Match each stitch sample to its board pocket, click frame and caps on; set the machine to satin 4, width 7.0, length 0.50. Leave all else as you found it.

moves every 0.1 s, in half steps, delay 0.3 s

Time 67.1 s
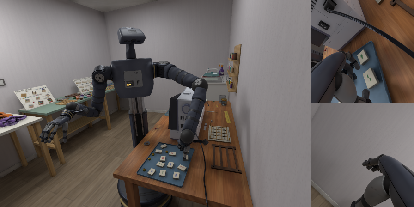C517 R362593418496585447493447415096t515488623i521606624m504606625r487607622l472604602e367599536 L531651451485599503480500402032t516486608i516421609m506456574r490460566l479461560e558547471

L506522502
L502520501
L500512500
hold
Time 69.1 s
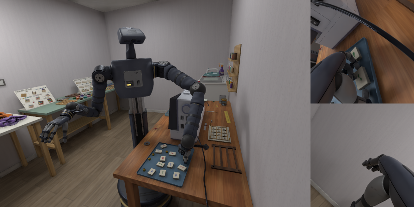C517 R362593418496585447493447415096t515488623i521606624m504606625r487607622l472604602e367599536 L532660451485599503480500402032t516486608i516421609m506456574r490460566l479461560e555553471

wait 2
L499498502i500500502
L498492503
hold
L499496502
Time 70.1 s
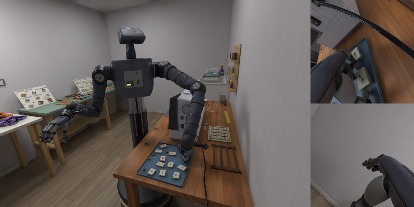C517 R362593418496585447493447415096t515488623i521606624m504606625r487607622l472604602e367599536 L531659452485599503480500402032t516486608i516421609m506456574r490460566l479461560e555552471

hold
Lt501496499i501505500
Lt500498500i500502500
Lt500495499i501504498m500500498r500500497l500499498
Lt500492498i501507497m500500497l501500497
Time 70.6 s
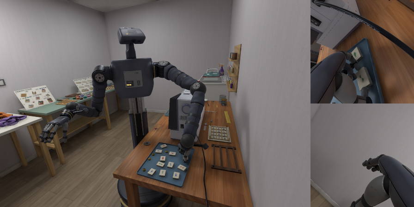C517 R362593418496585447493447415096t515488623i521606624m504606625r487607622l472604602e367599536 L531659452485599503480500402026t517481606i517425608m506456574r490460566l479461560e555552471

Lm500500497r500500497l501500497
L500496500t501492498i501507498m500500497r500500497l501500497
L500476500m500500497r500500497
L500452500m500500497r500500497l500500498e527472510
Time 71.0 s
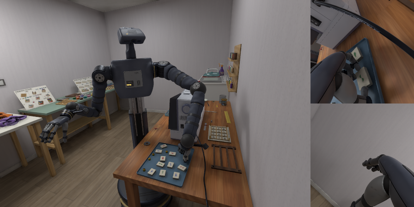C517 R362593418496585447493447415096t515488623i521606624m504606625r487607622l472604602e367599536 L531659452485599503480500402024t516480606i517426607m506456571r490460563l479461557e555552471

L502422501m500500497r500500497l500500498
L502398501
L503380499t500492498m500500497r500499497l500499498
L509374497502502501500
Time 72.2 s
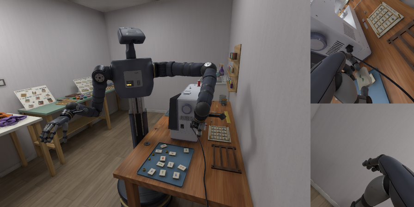C517 R362594418496585447493447415096t515488623i521606624m504606625r487607622l472604602e367599536 L557614449484599504471499404025t516480606i517426607m506455563r490458556l478459551e576525486

L564542608500504500500e542522594
L560542610e535516594
L554542611e528514594
L552542612e521512592
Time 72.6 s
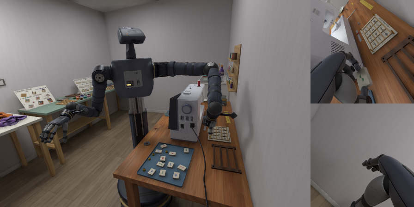C517 R362593418496585447493447415096t515488623i521606624m504606625r487607622l472604602e367599536 L576621467485599505467499406025t516480606i517426607m506455562r490457556l478458551e585527503

L552542612500502500500e515508588
L552542612e508506584
L551540614e506496575
L549540615
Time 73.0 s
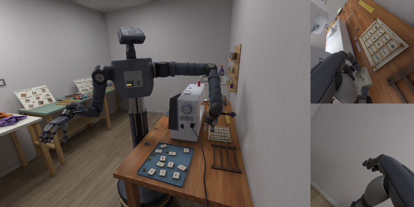C517 R362593418496585447493447415096t515488623i521606624m504606625r487607622l472604602e366599536 L587630491485599505466499406025t516480606i517426607m506455562r490457556l478458551e590530523

L548540614
L548540614501500498500
L546542606
L539546594
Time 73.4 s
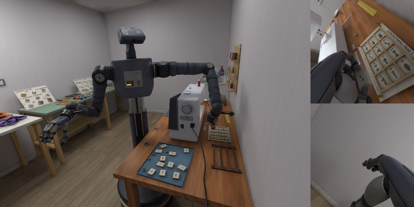C517 R362593418496585447493447415096t515488623i521606624m504606625r487607622l472604602e367599536 L597639515484599505466499406025t516480606i517426607m506455562r490457556l478458551e590529537

L525550561
L511550526
L503532507
hold
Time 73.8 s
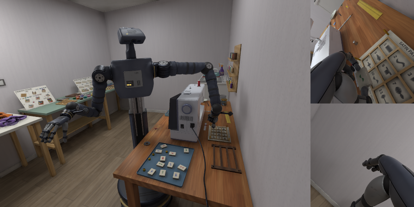C517 R362593418496585447493447415096t515488623i521606624m504606625r487607622l472604602e367599536 L605649535485599505465500406025t516480606i517426607m506455562r490457556l478458551e590529539

L499500502
hold
L500500500497500498500
L499502490487500491500
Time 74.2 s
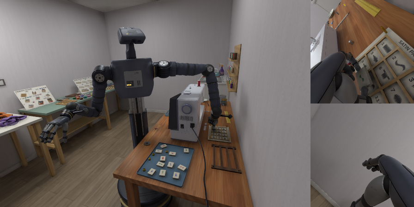C517 R362593418496585447493447415096t515488623i521606624m504606625r487607622l472604602e367599536 L606653536485599505465500406025t516480606i517426607m506455562r490457556l478458551e590532535

L499502483478500483500
L499502487483500486500
L499504494492500495500
L500510500
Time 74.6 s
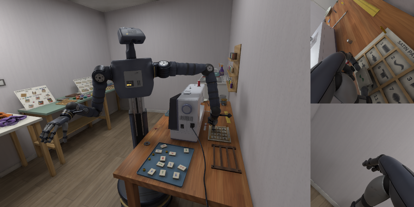C517 R362593418496585447493447415096t515488623i521606624m504606625r487607622l472604602e367599536 L606654533491600497465494406025t516480606i517426607m506455562r490457556l478458551e590530538

L500512500
L498510503
L497506505502500501500
L498504503512500508500e497514491
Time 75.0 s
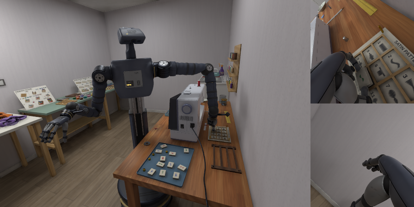C517 R362593418496585447493447415096t515488623i521606624m504606625r487607622l472604602e367599536 L606655533494600493465491407025t516480606i517426607m506455562r490457556l478458551e590530538

L501504498520500513500
L501504498515500510500
hold
hold
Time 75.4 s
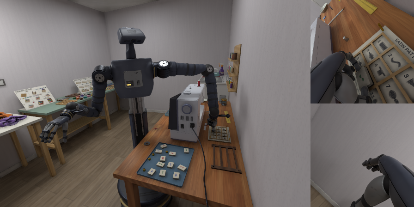C517 R362593418496585447493447415096t515488623i521606624m504606625r487607622l472604602e367599536 L606657534489599501465497406025t516480606i517426607m506455562r490457556l478458551e590534535

hold
Lt501494498i500505499
L500500500t500498500i500502500
Lt500501500i500499500
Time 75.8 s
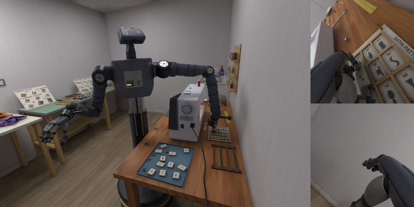C517 R362593418496585447493447415096t515488623i521606624m504606625r487607622l472604602e367599536 L606657533487599503465498406025t516480606i517426607m506455562r490457556l478458551e590535534

Lt498502501i500498500
Lt499504502i500497500
Li500497501
Lm500500502r500501501l500501501
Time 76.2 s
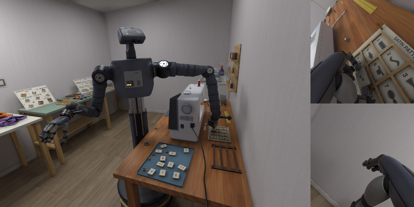C517 R362593418496585447493447415096t515488623i521606624m504606625r487607622l472604602e367599536 L606657533488599503465498406027t516481607i517424607m506455562r490457556l478458551e590535534

Lt500501500i499498501m500501506r500501502
L500496500t500501500m500501508r500502506l500501504
L500476500502500501500i499499501l501501503
L499454494503500502500m500500504r500501503
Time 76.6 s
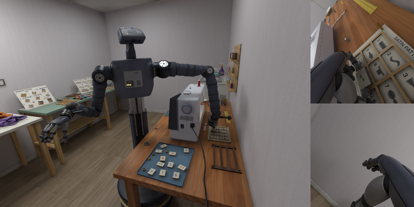C517 R362593418496585447493447415096t515488623i521606624m504606625r487607622l472604602e367599536 L606657534488599503465498406031t516485609i516422608m506456565r490458557l478459551e590534534

L489436474505500503500m500500503r500500502l501502503
L477430447m500500503r500500502
L463438417r500500503l500501503
L455448397
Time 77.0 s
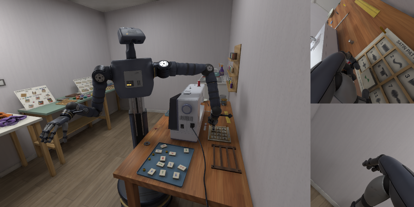C517 R362593418496585447493447415096t515488623i521606624m504606625r487607622l472604602e367599536 L605650533487599504465499406032t516485609i515421609m506456571r490459561l479460554e590531537

L451454388m500500501r500500502l500500502
L452456386502500501500
L451458385
L451458385500498500500l500499501e497516431
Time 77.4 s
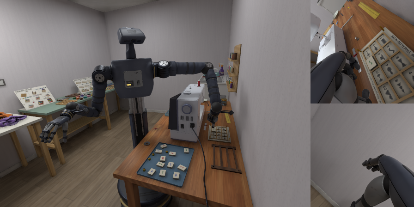C517 R362593418496585447493447415096t515488623i521606624m504606625r487607622l472604602e367599536 L597637515486599505465500406032t516485609i515421609m506456574r490459564l478461558e590528539

L452460383500494500500r500501501e493512419
L453462384500492500500
L453464384500492500500
L453466384498492499500
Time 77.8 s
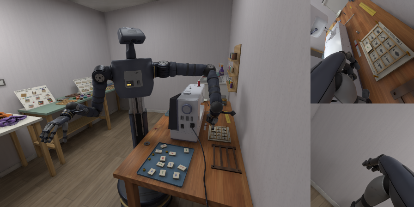C517 R362593418496585447493447415096t515488623i521606624m504606625r487607622l472604602e367599536 L586627487486599505467500406032t516485609i515421609m506456574r490459566l478461559e589532523

L454468383498490499500
L454470383498488499500
L455470381498488499500
L454472383499486497500
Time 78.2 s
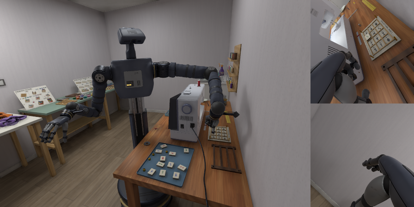C517 R362593418496585447493447415096t515488623i521606624m504606625r487607622l472604602e367599536 L578620465486599504472500404032t516485609i515421609m506456574r490460566l478461560e586534509

L446476389499480497500
L433482397498470496500
L415494421499456494500
L400506448500442493500e449514453
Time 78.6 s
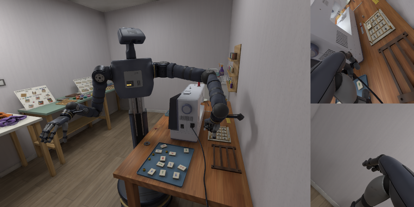C517 R362593418495585447493447415096t515488623i521606624m504606625r487607622l472604602e367599536 L566614437487599503485501401032t516485609i515421609m506456574r490460566l478461560e573538483

L397520479501436491500
L402528501501434491500
L404540516503432492500
L407552519503434492500
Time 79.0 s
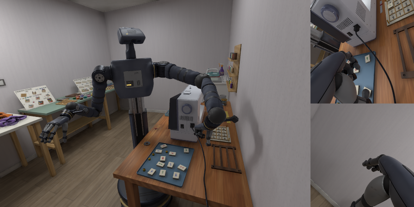C517 R362593418496585447493447415096t515488623i521606624m504606625r487607622l472604602e367599536 L547614424492600499524501403032t516485609i515421609m506456574r490460566l478461560e562541472

L417578518503442495500
L433600516502452497500
L457612511501468498500
L480610506500484500500
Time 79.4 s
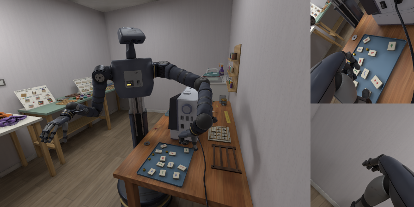C517 R362593418496585447493447415096t515488623i521606624m504606625r487607622l472604602e367599536 L527626427499600499565500424032t516485609i515421609m506456574r490460566l478461560e561548475

L495592504
L501568503
L502536501
hold
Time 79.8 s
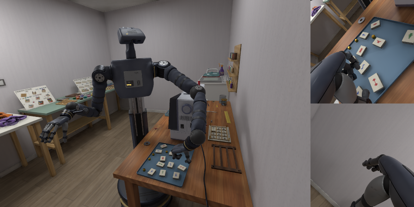C517 R362593418496585447493447415096t515488623i521606624m504606625r487607622l472604602e367599536 L521648429500600501576501435032t516485609i515421609m506456574r490460566l478461560e553560474

hold
L502500501
L502502501
L503508502
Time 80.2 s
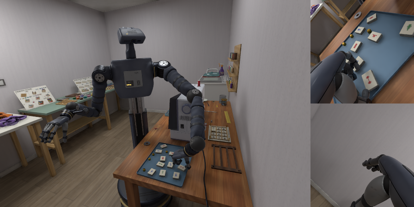C517 R362593418496585447493447415096t515488623i521606624m504606625r487607622l472604602e367599536 L521653429500600500576500435032t516485609i515421609m506456574r490460566l478461560e551563474

L507514504
L507516504
L503516502
L499516502
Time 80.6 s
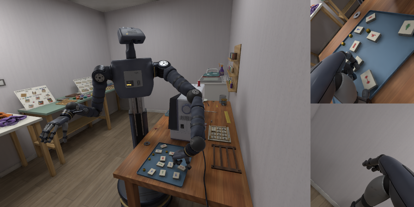C517 R362593418496585447493447415096t515488623i521606624m504606625r487607622l472604602e367599536 L522654429500600500575500434032t516485609i515421609m506456574r490460566l478461560e550564474

L499512502
L496506502
L496502502
L495502504
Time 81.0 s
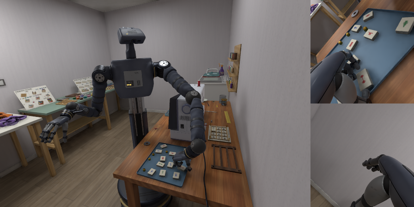C517 R362593418496585447493447415096t515488623i521606624m504606625r487607622l472604602e367599536 L522657430500600500576500434032t516485609i515421609m506456574r490460566l478461560e548565474

L494504506
L495506504
L499506502
hold
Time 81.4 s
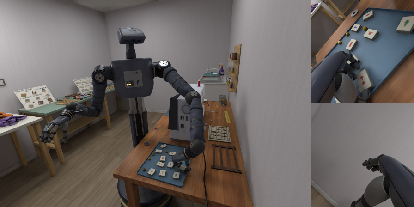C517 R362593418496585447493447415096t515488623i521606624m504606625r487607622l472604602e367599536 L521658430500600500576500434032t516485609i515421609m506456574r490460566l478461560e548566474

hold
Lt500501500
hold
Lt501497498i501504498
Lt501495499i501505499
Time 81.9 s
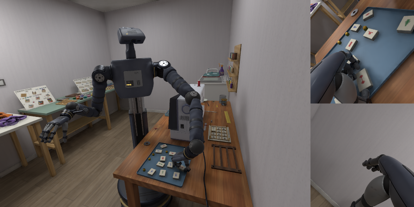C517 R362593418496585447493447415096t515488623i521606624m504606625r487607622l472604602e367599536 L521659431500600500576500435032t516485608i515421609m506456574r490460566l478461560e548566474

Li501504499
Lt500495500i500505500
Lt500498499i500503499m500500499r500500499
Lt500495499i501505498m500500497r500500497l501500498
L500496500t500493498i501507497
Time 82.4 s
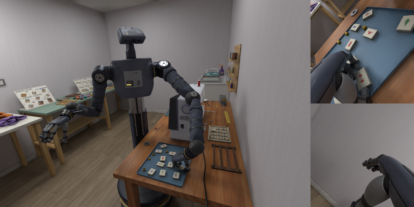C517 R362593418496585447493447415096t515488623i521606624m504606625r487607622l472604602e367599536 L521659431500600500576500434025t516481607i516425608m506456574r490460566l478461560e548566474

L500476500m500500497r500500497l501500497
L500452500t501492498i501507498m500500497r500500497
L502422501m500500497r500500497l501500498
L503400502500502500500m500500497r500500497l500500498
L518386505500512500500m500500497r500500497l500500498
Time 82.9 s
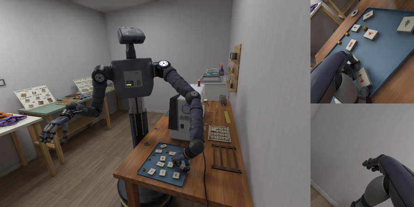C517 R362593418496585447493447415096t515488623i521606624m504606625r487607622l472604602e367599536 L521656431500600500576500434024t516480606i516426607m506456571r490460563l479461557e552563475

L536386511502524501500
L562398518503540502500m500500497r500499497l500499498e538438508
L585418526505554503500
L599442531508564503500
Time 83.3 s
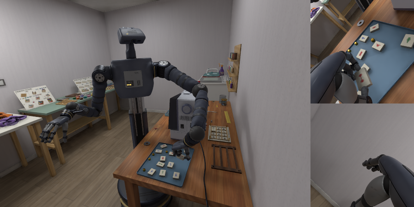C517 R362593418496585447493447415096t515488623i521606624m504606625r487607622l472604602e367599536 L524634431500600499571499430024t517480606i517426607m506456567r491460559l479460554e564551478

L604462534508568503500m500499498r499499499l500499498
L606476542506568502500
L610484552507566500500
L607496567508560498500r500498499
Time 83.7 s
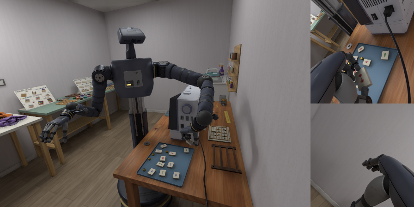C517 R362593418496585447493447415096t515488623i521606624m504606625r487607622l472604602e367599536 L539619436499600502544502410024t517480606i517426607m506456565r491460557l479459553e569543480

L602508578506552499500
L593522588504540498500
L581532595504530498500
L572538599503522499500
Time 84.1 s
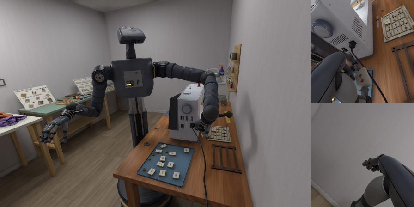C517 R362593418496585447493447415096t515488623i521606624m504606625r487607622l472604602e367599536 L564616450500600507494507400025t517480606i517426607m506455563r490458556l478459551e578537491

L568540601503518499500
L563544605503514499500
L558546606501512498500
L549548608500508500500
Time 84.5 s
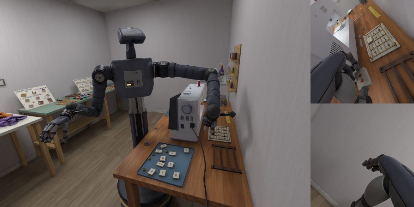C517 R362593418496585447493447415096t515488623i521606624m504606625r487607622l472604602e367599536 L581623470502600508473508404025t517480606i517426607m506455563r490457556l478459551e586536509

L544550609500506500500
L541552610
L537552609
L534552603
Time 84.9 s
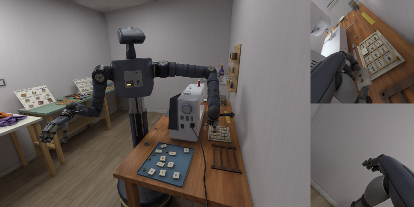C517 R362593418496585447493447415096t515488623i521606624m504606625r487607622l472604602e367599536 L593633493503600509465509407025t517480606i517426607m506455563r490457556l478459551e589534524

L527554591
L517556559
L507552526e496522469
L501532506e497516472
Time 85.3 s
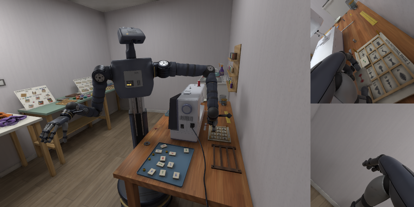C517 R362593418496585447493447415096t515488623i521606624m504606625r487607622l472604602e367599536 L600644516503600509465509407025t517480606i517426607m506455563r490457556l478459551e590534531

L501510498e499506494
Le500500500
hold
hold
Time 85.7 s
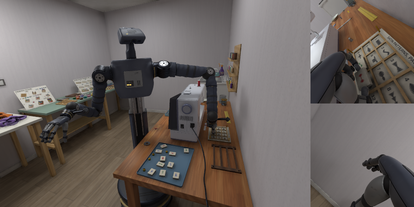C517 R362594418496585447493447415096t515488623i521606624m504606625r487607622l472604602e367599536 L602653521503600509465509407025t517480606i517426607m506455563r490457556l478459551e589537528

L500504500503500509500
L500510500505500518500
L500512500503500514500
L500512500
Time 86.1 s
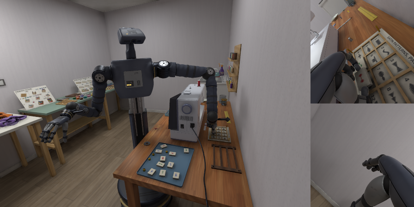C517 R362593418496585447493447415096t515488623i521606624m504606625r487607622l472604602e367599536 L602653521503600509465509407025t517480606i517426607m506455563r490457556l478459551e589537527

L501508498501500503500
L502504494500500500500
L500504496497500491500
L498504499493500481500
